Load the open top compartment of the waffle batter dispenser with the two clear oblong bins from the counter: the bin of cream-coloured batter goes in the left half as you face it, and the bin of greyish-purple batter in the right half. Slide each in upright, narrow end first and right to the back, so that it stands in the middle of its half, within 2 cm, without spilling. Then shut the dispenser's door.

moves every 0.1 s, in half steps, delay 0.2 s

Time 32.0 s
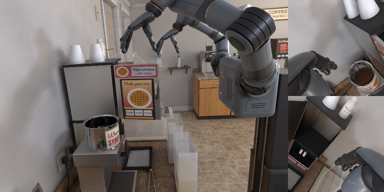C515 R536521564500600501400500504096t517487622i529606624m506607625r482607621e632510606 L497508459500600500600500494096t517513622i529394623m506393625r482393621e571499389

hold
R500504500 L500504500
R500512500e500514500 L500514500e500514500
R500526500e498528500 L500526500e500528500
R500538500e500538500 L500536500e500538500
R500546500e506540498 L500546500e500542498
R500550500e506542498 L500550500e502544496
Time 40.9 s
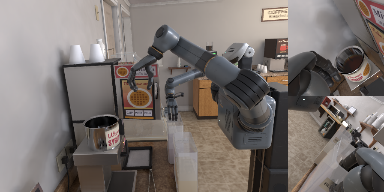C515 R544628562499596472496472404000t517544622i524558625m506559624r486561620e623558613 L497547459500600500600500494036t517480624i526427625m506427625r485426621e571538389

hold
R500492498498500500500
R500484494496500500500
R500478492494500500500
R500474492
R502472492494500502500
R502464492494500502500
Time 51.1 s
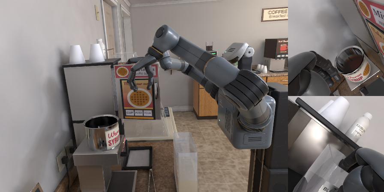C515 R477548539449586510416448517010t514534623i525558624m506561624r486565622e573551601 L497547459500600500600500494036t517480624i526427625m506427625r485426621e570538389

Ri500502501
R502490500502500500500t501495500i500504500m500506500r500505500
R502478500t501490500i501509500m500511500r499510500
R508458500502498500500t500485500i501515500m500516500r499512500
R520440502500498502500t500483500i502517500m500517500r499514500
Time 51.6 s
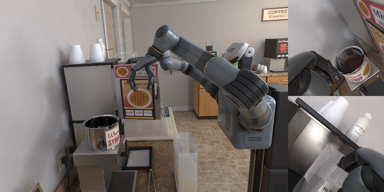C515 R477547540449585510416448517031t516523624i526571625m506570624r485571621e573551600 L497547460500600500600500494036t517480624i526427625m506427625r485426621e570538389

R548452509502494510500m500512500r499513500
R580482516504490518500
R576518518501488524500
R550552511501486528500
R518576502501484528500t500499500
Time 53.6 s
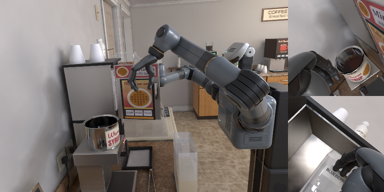C515 R466556542423564500436423500070t516503624i527590625m506590625r484590621e579562608 L497547459500600500600500494036t517480624i526427625m506427625r485426621e570538389

R516500500 L510502484500500502500
R536500499m500501500 L525506469502500504500
R566498498i500499500m500499500 L543510447502502508500
R584492500500498498500i500498500m500498500 L558510429504502512500
R579476528502496488500i500497500m500498500 L566512420506504512500
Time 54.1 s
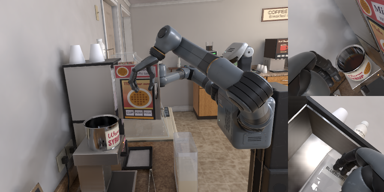C515 R471557542423564500436423500073t516503624i528593625m506593625r484590621e585562611 L500548455497600501600503494036t517480624i526427625m506427625r485426621e577541382

R563460560502492480500 L566516416508508510500
R546452581500492482500i500499500 L560524415510514510500
R540454589500494486500 L552532419512520510500
R540458589500496488500 L540536431514526510500
R542460589500496492500 L527542447514532508500e588562494
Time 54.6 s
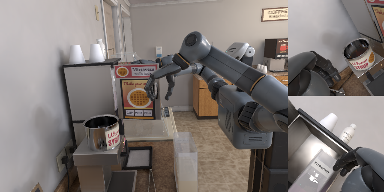C515 R489549556431573497427431496071t516503624i527590625m506591625r484590621e610557614 L516553432486599509598516486036t517480624i526427625m506427625r485426621e607558368

R544462589500496494500e566508496 L515546464514534508500e558552499
R544466591500496494500e556514495 L504548480512536506500
R544470591500496494500 L500550494508536506500
R544472591 L498550504508536506500
R542470585500496496500 L500552510506536506500
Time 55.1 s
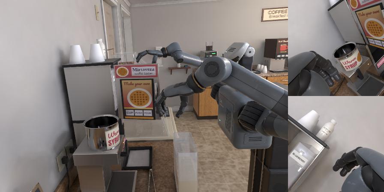C515 R501538580436577495423436493071t516503624i527590625m506591625r484590621e627559612 L522565422483595526588527460036t517480624i526427625m506427625r485427621e623571368

R540474575 L504552512504536506500
R531480557500498498500 L508554514504536506500
R519488538500498498500 L510552518502536506500
R508494518 L513552522500536506500
L517554524500536508500
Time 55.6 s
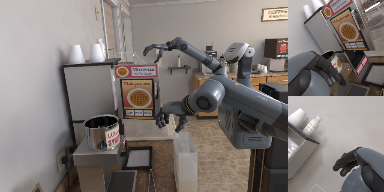C515 R511532600438578493422438491071t516503624i527590625m506591625r484590621e633561611 L523579425488593535567534434036t517480624i526427625m506427625r485427621e624574368

L523554525500536508500
L529552525500536508500
L535550527500536508500
L537550529500538508500
L541548529500538508500
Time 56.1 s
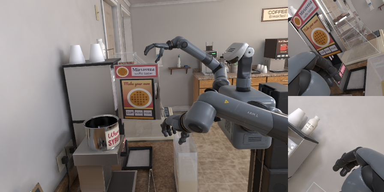C515 R512531602439579492422438490071t516503624i527590625m506591625r484590621e632561611 L529594432493592538538537416036t517480624i526427625m506427625r485427621e622575367

L543546529502536508500e494508498
L543542529502534506500e494512498
L539536525502530506500e492504498
L532528519502522504500
L522518513502514502500
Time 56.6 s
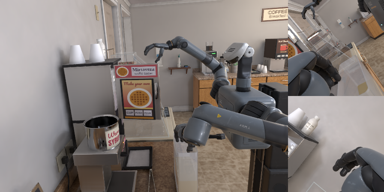C515 R512531602439579493422438490071t516503624i527590625m506591625r484590621e633561611 L541607440500592540505540408036t517480624i526427625m506427625r485426621e621576367

L510508508500508502500
hold
R500500500 L500500500
hold
L500502500
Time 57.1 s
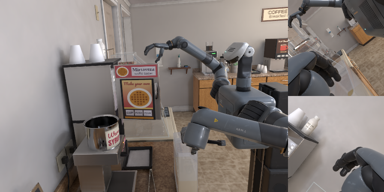C515 R512531602439579493422438490071t516503624i527590625m506591625r484590621e633561611 L544611442501591540496540409036t517480624i526427625m506427625r485426621e620576367

L494514502
L488526504
L488540506
L490548506500502500500
L494552502
L498552500
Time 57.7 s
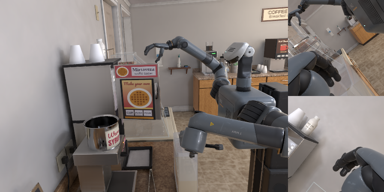C515 R512531602439579493422438491071t516503624i527590625m506591625r484590621e633561611 L542618443502591540496540409036t517480624i526427625m506427625r485426621e616572366

L500544500
L500532500
L500516500
L500504500
hold
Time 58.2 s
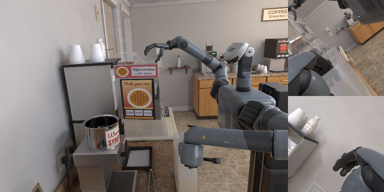C515 R512531602439579493422438490071t516503624i527590625m506591625r484590621e633561611 L542629443502592540495540409036t517480624i526427625m506427625r485427621e612570366

Lt500497500i500503500m500503500r500503500
Lt500495500i500505500m500505500r500505500
Li500505500m500505500r500505500
Lt500496500i500505500m500505500r500505500
Lt500496500i500505500m500505500r500505500
Lt500496500i499505500m500505500r500505500
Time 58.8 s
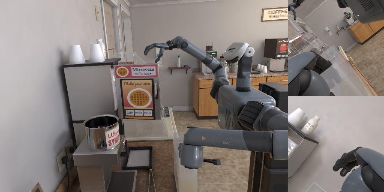C515 R512531602439579493422438490071t516503624i527590625m506591625r484590621e633561611 L542629443502592540495540409026t517475624i525432625m506432625r486432621e612570366

Lt500501500i499505500m500505500r500505500
Li499505500m500505500r500505500
Li499506500m500505500r500505500
Li499506500m500505500r500505500
Li499506500m500505500r500505500
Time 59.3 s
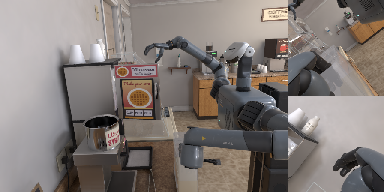C515 R512531602439579493422438490071t516503624i527590625m506591625r484590621e633561611 L542629443502592540495540409018t517475624i525440625m506440625r486440621e612570366

Li499506500m500505500r500506500
Lm500506500r500506500
Lt500493499i500504498m500502499
Lt501479494i499510495m500504497r500505500
Lt503467488i499516492m500506496
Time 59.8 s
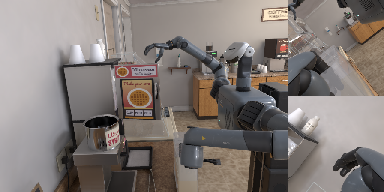C515 R512531602439579493422438491071t516503624i527590625m506591625r484590621e633561611 L542629444502592540495540408010t517474624i524448625m506448625r487448621e612570366

Lt504463484i499516492m500507496
L500498502502500500500i499514493
Lt505465484i499516492m500506497r500502499
hold
Lr501507497
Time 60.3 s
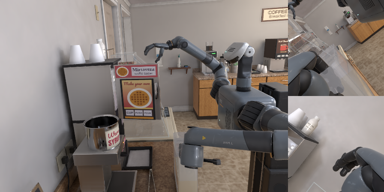C515 R512531602439579493422438490071t516503624i527590625m506591625r484590621e633561611 L542630443502592539495539408000t516469623i524453622m506452622r487451621e612570366

Lt503473491i499512495m500504498r500505498
Lt501490497i500504498m500501499r500501500
L500498502t500500499i500499500m500499500r500498500
Lt500500499i500498500m500498500r500497500
Lt500501500i500498500m500497500r500497500
Lt500501500i500497500m500497500r500496500
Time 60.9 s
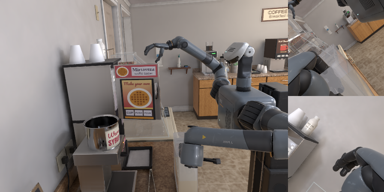C515 R512531602439579493422438490071t516503624i527590625m506591625r484590621e633561611 L542629443502592539495539408003t516472623i524452623m506451622r487451621e612570366

Lt500503500i501491500m500492501r499493500
Lt500504500i501486501m500488502r499490500
Lm500489502r499488500
Lt500500501i501492502m500493502
Lt500497500m500496501
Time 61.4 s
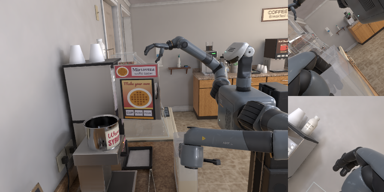C515 R512531602439579493422438491071t516503624i527590625m506591625r484590621e633561611 L542629444502591540495541409018t517476623i525441623m506441623r486442621e612570366

L500496494t500495501
L502492488t500495500i500502500m500502500r500503500
L502494490t500494500i499505500m500505500r500505500
Lt500494500i499505500r500505500
Lt500495500i499505500m500505500r500505500
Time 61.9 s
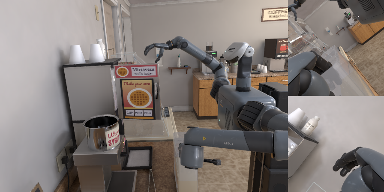C515 R512531602439579492422438490071t516503624i527590625m506591625r484590621e633561611 L542628442502591541495541409018t517472624i525436625m506437624r486437621e614571366

Lt500495500i499506500m500505500r500505500
Lt500495500i499506500m500505500r500505500
Lt500500499i500501500m500505500r500505500
Lt500500499m500505500r500505500
Lt502484495i499510496m500503498r500505500
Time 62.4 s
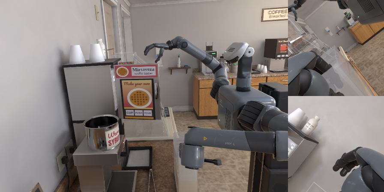C515 R512531602439579492422438490071t516503624i527590625m506591625r484590621e633561611 L542628442502591540495540409006t516467624i524443626m506445625r487444621e614571366

Lt504471489i499517493m500505496
Lt505462482i498521491m500508495r501507497
Li499517492m500508495r501508496
Lr501508496
hold
